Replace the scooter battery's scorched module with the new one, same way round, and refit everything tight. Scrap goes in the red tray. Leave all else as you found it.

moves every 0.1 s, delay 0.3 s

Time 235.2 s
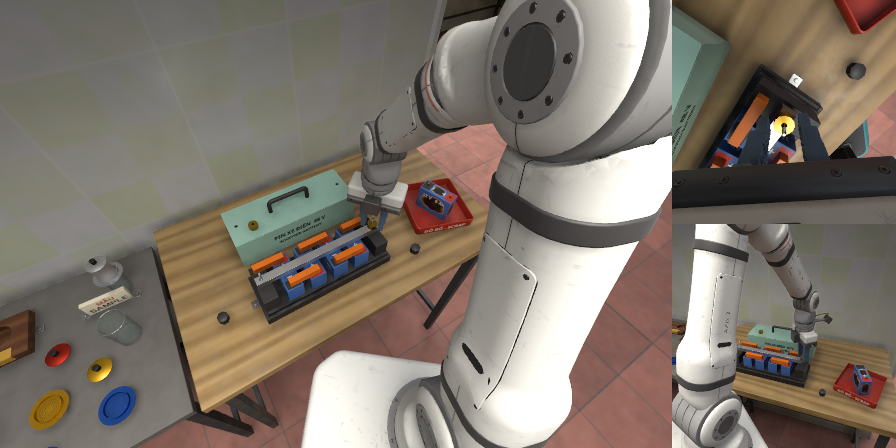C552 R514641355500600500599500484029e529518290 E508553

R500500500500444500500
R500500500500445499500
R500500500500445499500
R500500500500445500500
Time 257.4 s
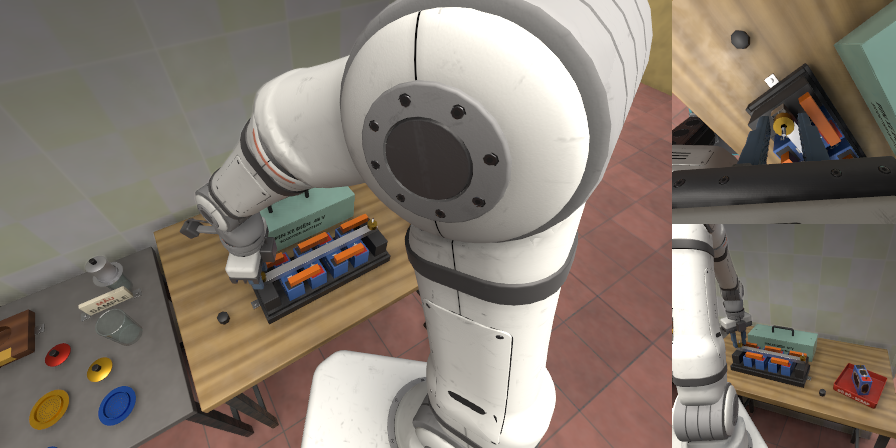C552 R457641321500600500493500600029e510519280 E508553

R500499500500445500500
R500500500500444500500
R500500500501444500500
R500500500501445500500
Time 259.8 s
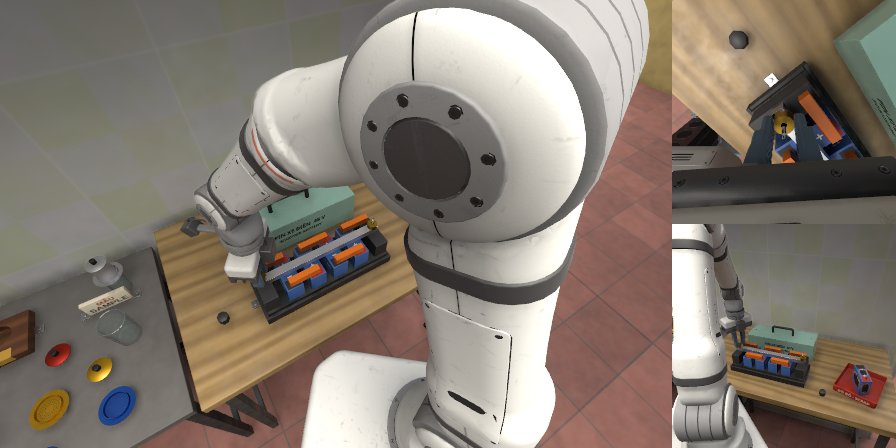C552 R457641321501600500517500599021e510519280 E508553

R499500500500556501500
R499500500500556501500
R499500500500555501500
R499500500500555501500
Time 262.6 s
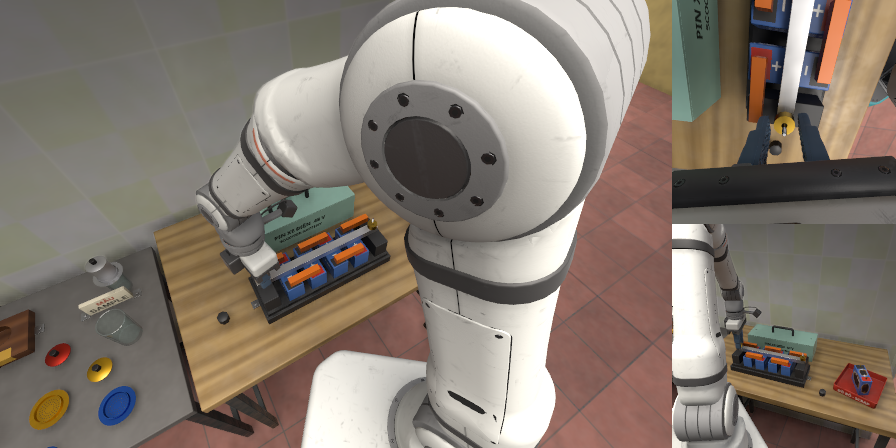C552 R457641321500600500575500434029e510519280 E508553

R500500500501444500500
R500500499500444499500
R500500500500445499500
R500500500500445500500
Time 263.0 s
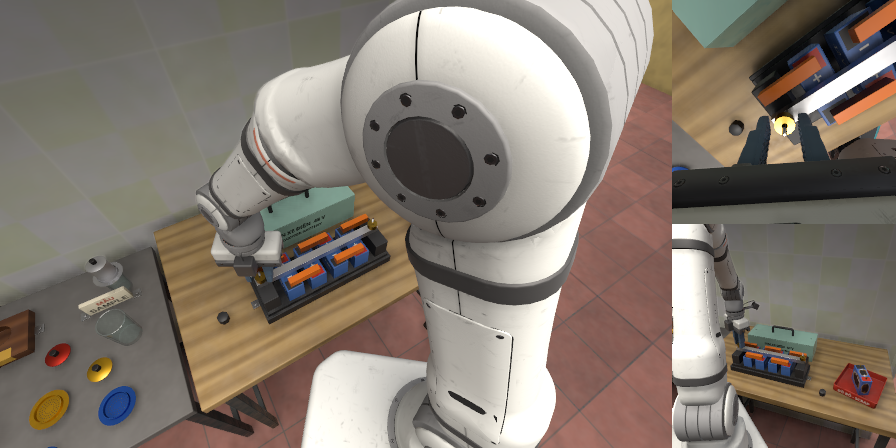C552 R457641321500600500600500510029e510519280 E508553

R501500500500445500500
R500500500500445500500
R500500500500444499500
R500500500500444499500
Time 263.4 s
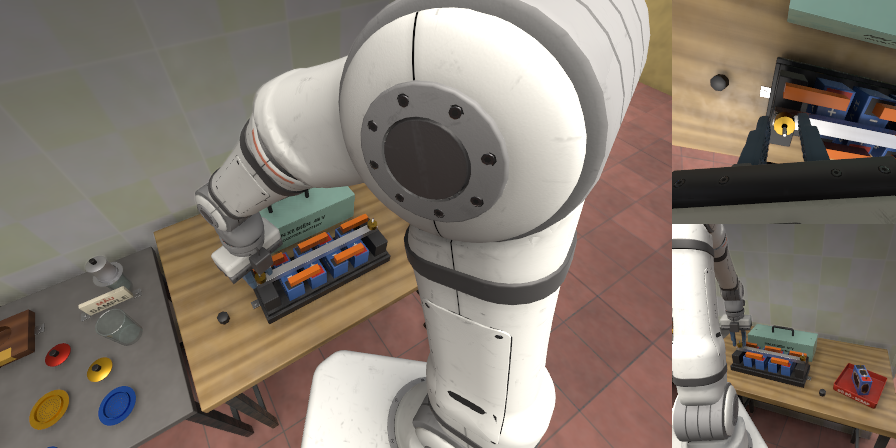C552 R457641321500600500560500580029e510519280 E508553

R500499500500445500500
R500499500500445500500
R500500500501445500500
R500500500500444500500
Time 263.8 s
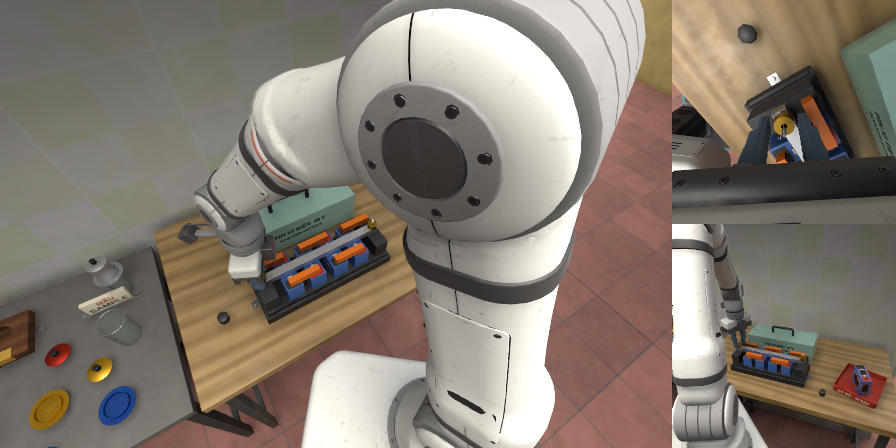C552 R457641321500600500472501596029e510519280 E508553

R500500500500444500500
R500500500500445500500
R500500500500445500500
R500499500500445500500
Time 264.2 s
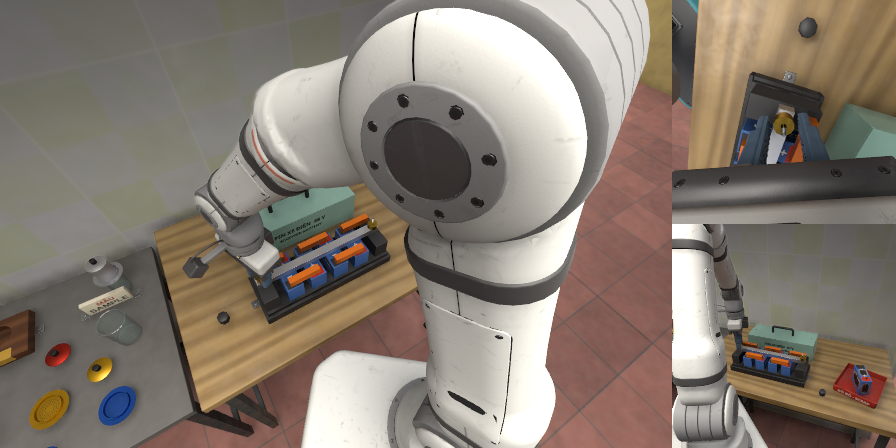C552 R457641321500600500410500544029e510519280 E508553

R500500500501445500500
R500500500501448500471
R500500500500467500500
R500499500500491500500
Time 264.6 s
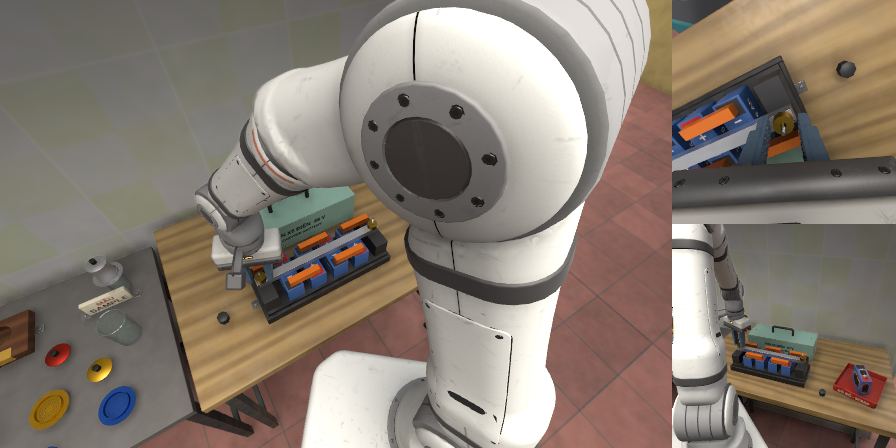C552 R457641321500600500403500474029e510519280 E508553

R500500500500521500500
R500500500500544500500
R500500500500554500500
R500500500500555500500
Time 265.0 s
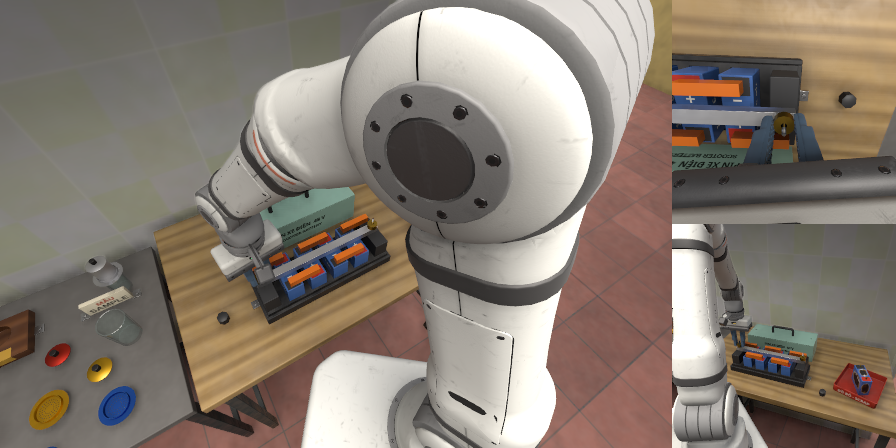C552 R457641321500600500413500450021e510519280 E508553

R500500500500555501500
R500500500500556501500
R500500500500556501500
R500500500500556501500
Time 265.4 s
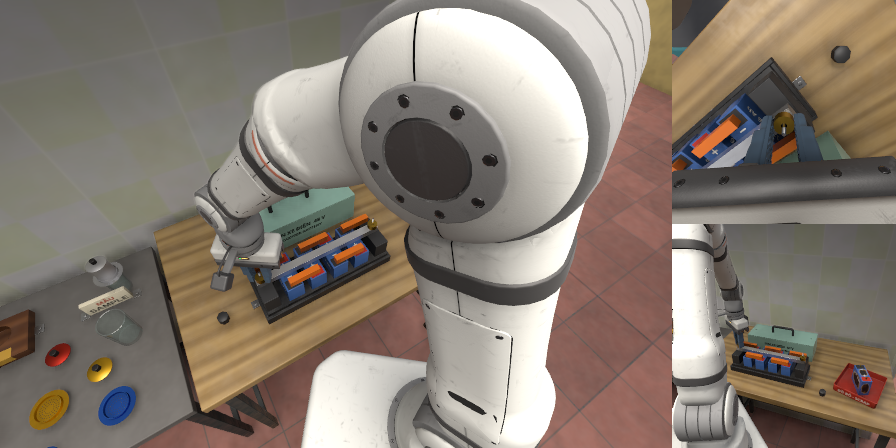C552 R457641321500600500402500518021e510519280 E508553

R500500500500556501500
R500500500500555501500
R500500500500555501500
R500500500500556500500
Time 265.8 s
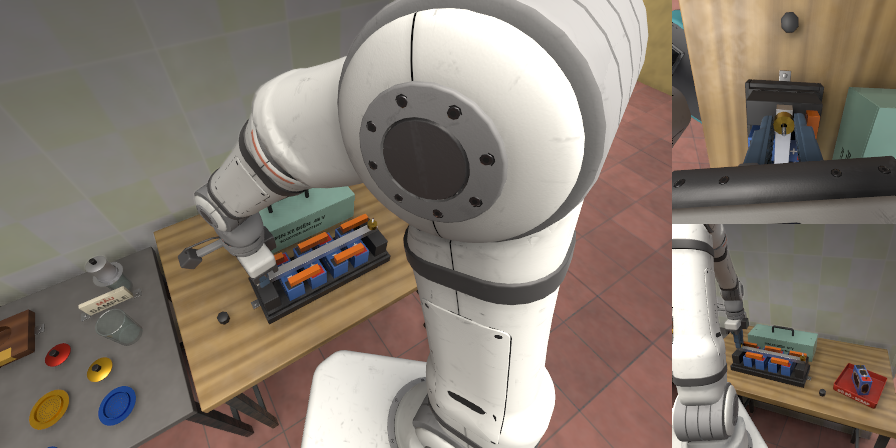C552 R457641321501600500456500590021e510519280 E508553

R500500500500556500500
R500500500500555500500
R500500500500555500500
R500500500500556500500
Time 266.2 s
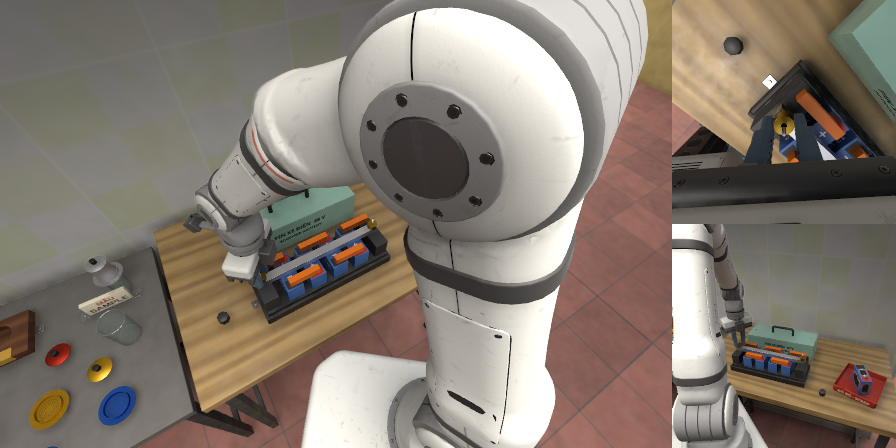C552 R457641321500600500537500593021e510519280 E508553

R500500500500556501500
R500500500500555501500
R500500500500555501500
R500500500500556501500
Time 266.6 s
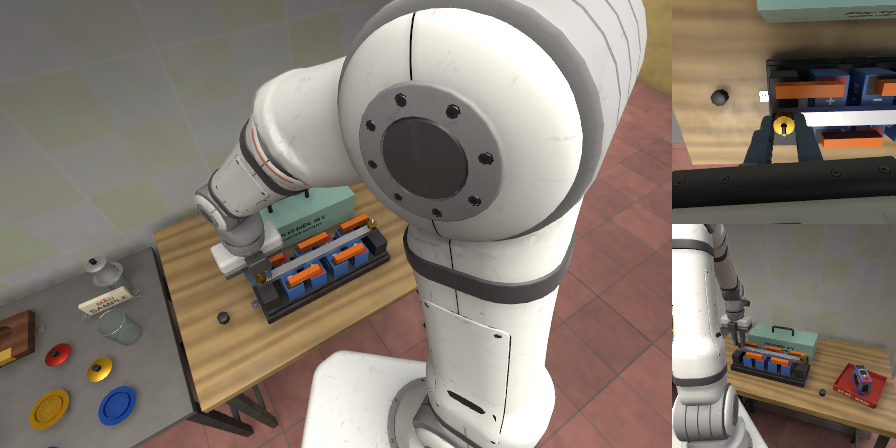C552 R457641321500600500589500545021e510519280 E508553

R500500500500556501500
R500500500500555501500
R500500500500555501500
R500500500500556501500
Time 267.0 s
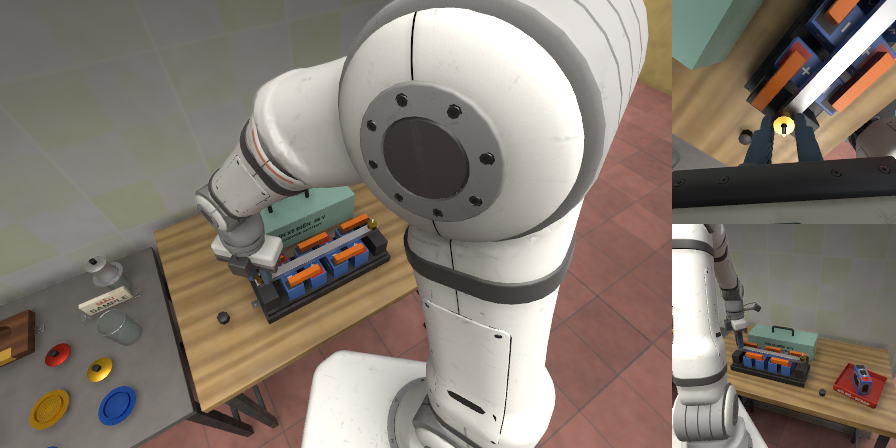C552 R457641321500600500594500465021e510519280 E508553

R500500500501556501500
R500500500501556500500
R500500500500555500500
R500500500500551500500
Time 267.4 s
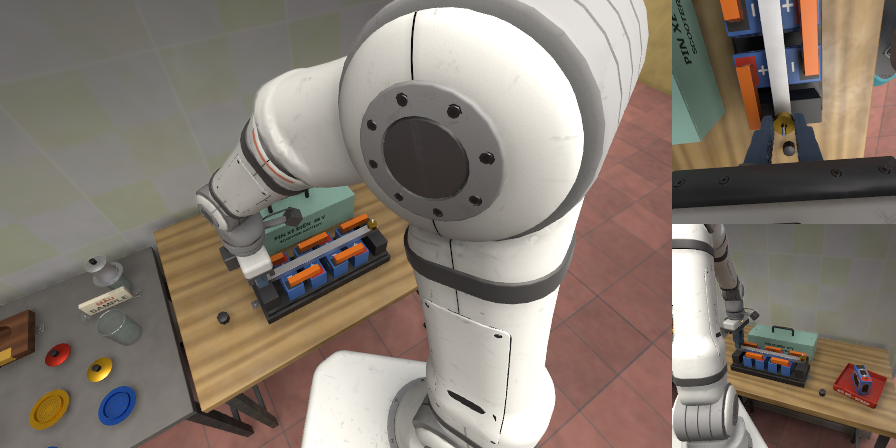C552 R457641321500600499538500407021e510519280 E508553

R500500500500533500500
hold
hold
hold
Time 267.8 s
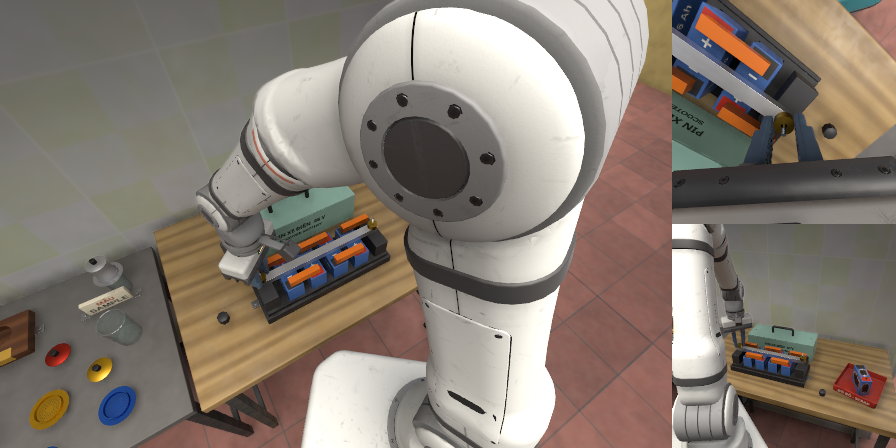C552 R457641321500600500463500407021e510519280 E508553

R500500500501500500510
R500500500501496500508
R500500500500477500500
R500500500500458500500
R500500500500449500500
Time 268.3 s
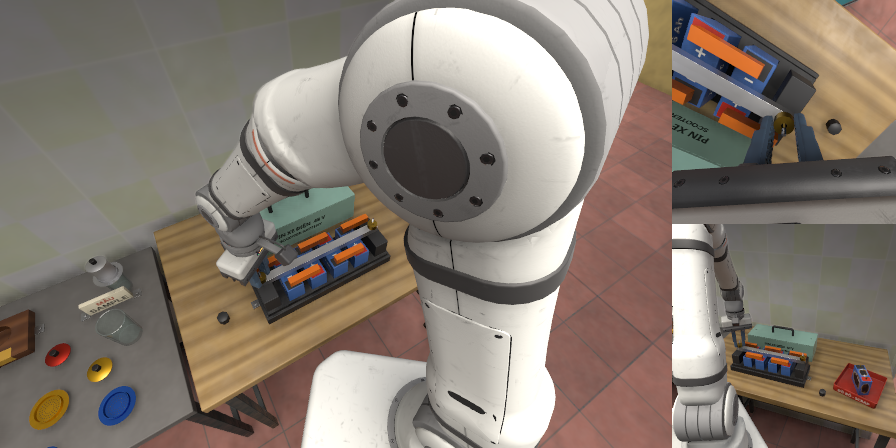C552 R457642321500600500459500409024e510519280 E508553

R500499500500448500500
R500499500500448500500
R500500500500447500500
R500500500500447499500
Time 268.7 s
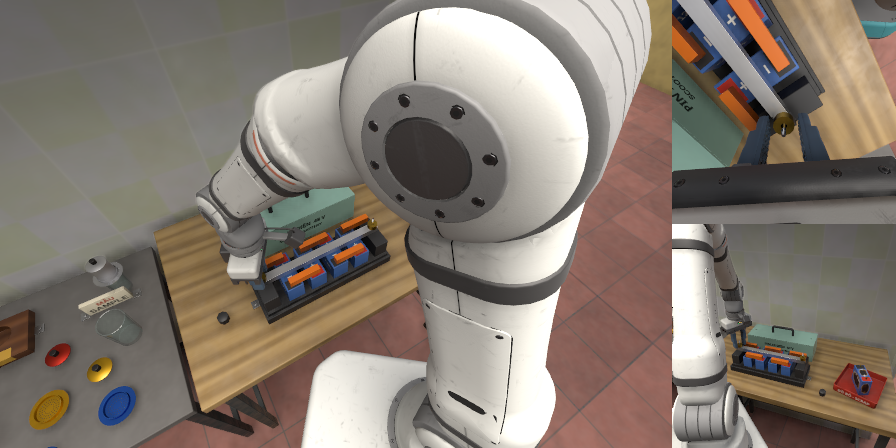C552 R457642321500600500520500402029e510519280 E508553

R500500500500448499500
R500500500500448500500
R500500500500447500500
R500500500500447500500
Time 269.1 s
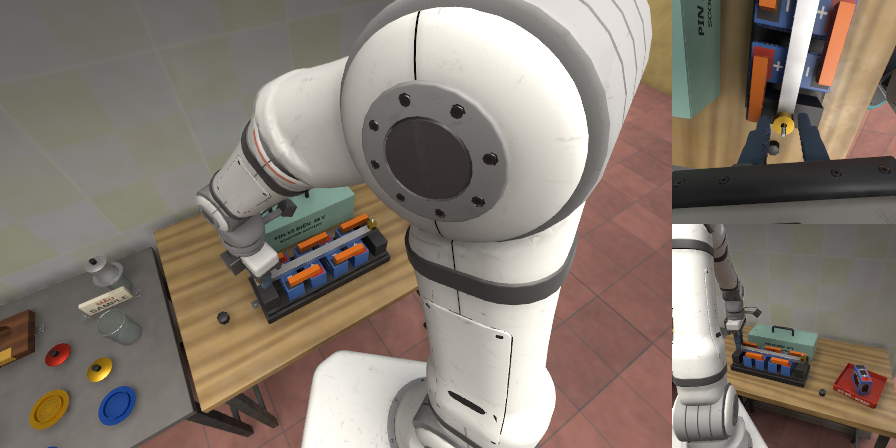C552 R457641321500600500577500436029e510519280 E508553

R500500500500447500500
R500500500500448500500
R500500500500448499500
R500500500500447499500
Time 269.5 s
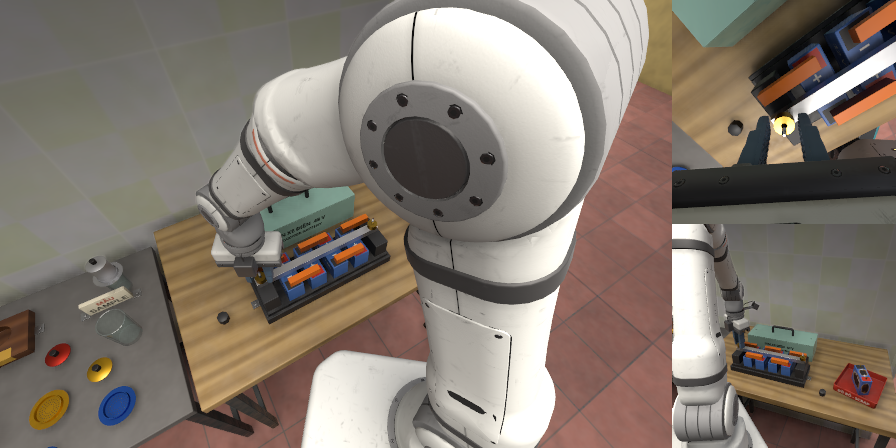C552 R457642321500600500598500519029e510519280 E508553

R500499500500447500500
R500499500500447500500
R500500500500447500500
R500500500500448500500
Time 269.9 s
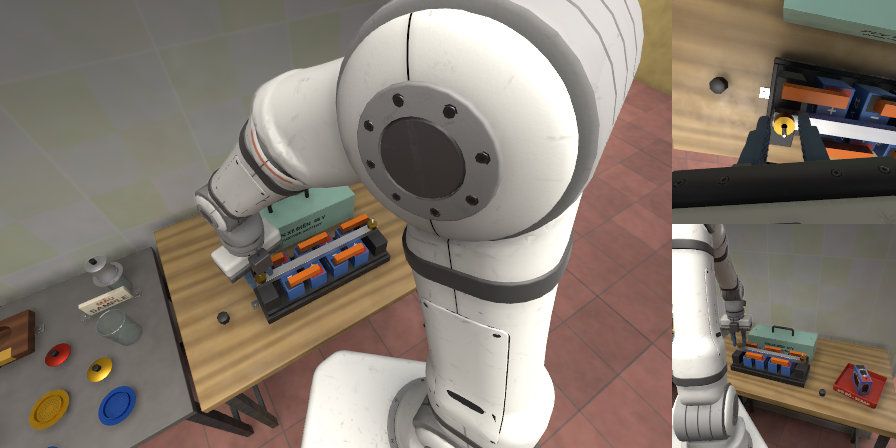C552 R457642321500600499556500583029e509519280 E508553

R500500500501448500500
R500500500501447500500
R500500500500447500500
R500500500500448499500
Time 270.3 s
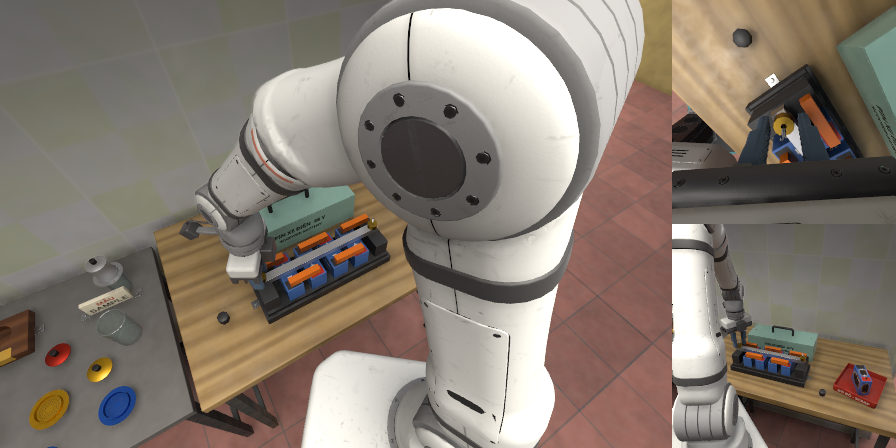C552 R457641321500600500481500598029e509519280 E508553

R500499500500448499500
R500499500500447500500
R501500500500447500500
R501500500500447500500
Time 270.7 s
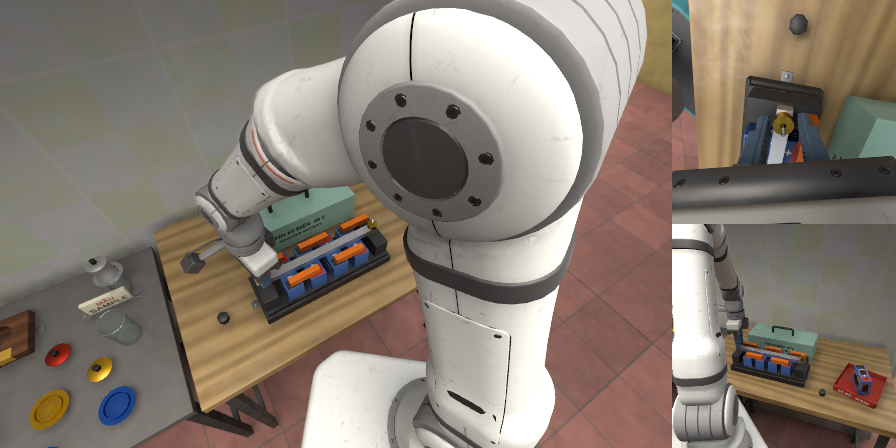C552 R457642321500600500423500564029e509519280 E508553

R500500500500451500500
R500500500500470500500
R500500500500489500500
hold
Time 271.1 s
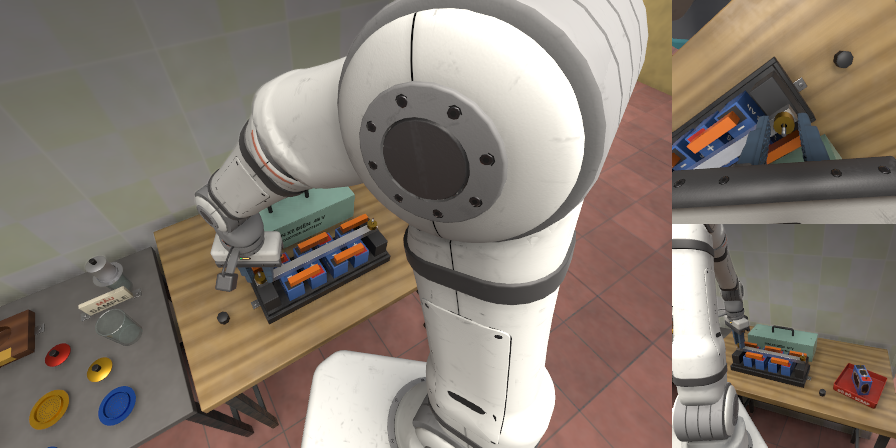C552 R457641321500600500400500490029e510519280 E508553

R500500500500500500492
hold
hold
R500499500500500500492
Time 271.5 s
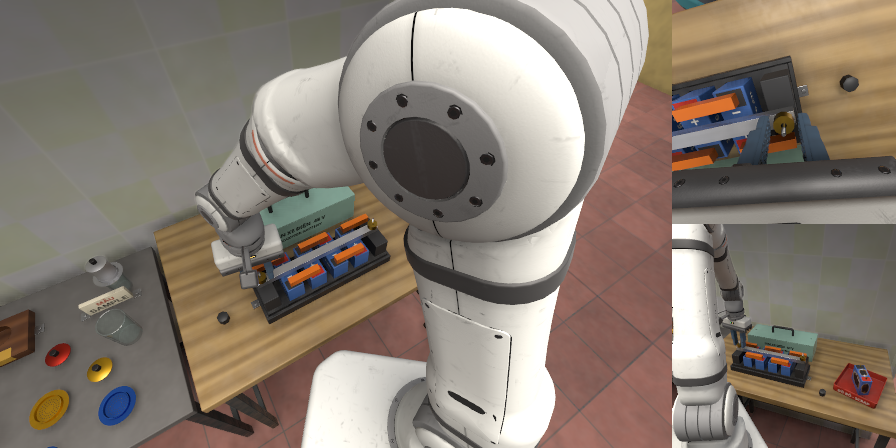C552 R457641321500600500407500464029e510519280 E508553

hold
hold
R500499500500504500492
R500499500500522500500
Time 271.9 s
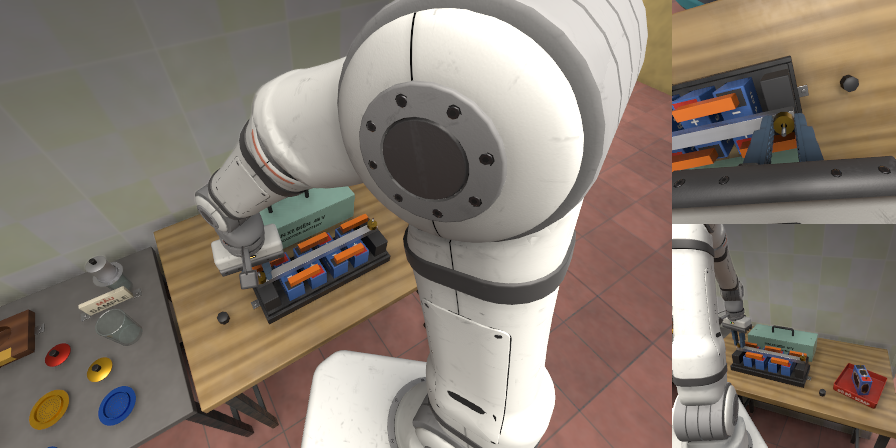C552 R457642321500600500407500464021e510519280 E508553

R500500500500541500500
R500500500500551500500
R500500500500553501500
R500500500500553501500
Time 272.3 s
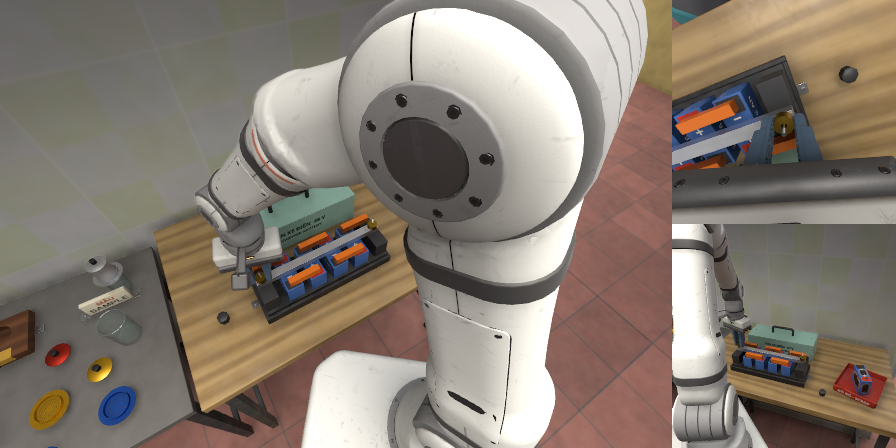C552 R457642321500600500400500494021e509519280 E508553

R500500500500552500500
R499500500500552500500
R499500500500553500500
R499500500500553500500
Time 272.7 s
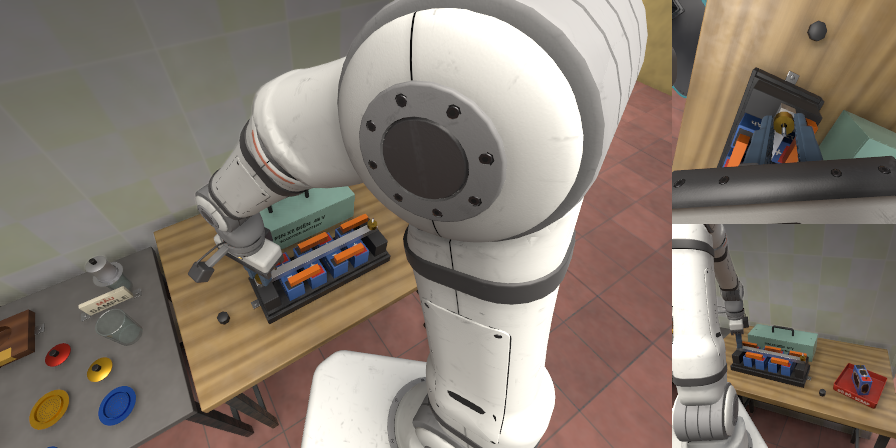C552 R457642321500600500419500559021e510519280 E508553

R499500500500553501500
R499500500500553501500
R499500500500553501500
R499500500500552500500
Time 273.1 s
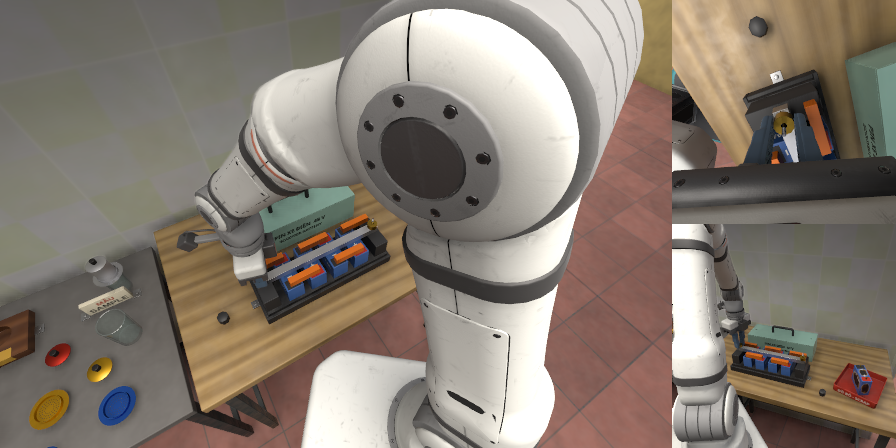C552 R457642321501600500495500600021e509519280 E508553

R499500500500552500500
R499500500500553501500
R499500500500553501500
R499500500500553501500
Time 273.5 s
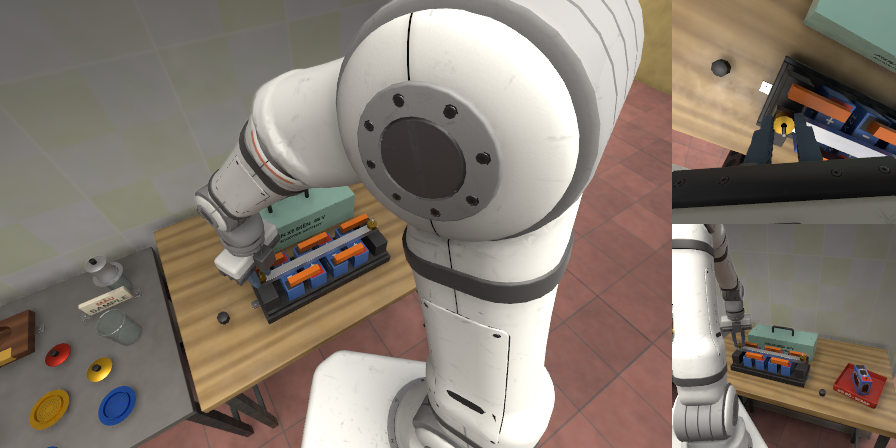C552 R457642321501600500559500581021e509519280 E508553

R499500500500553500500
R499500500500553501500
R500500500500553501500
R500500500500552501500
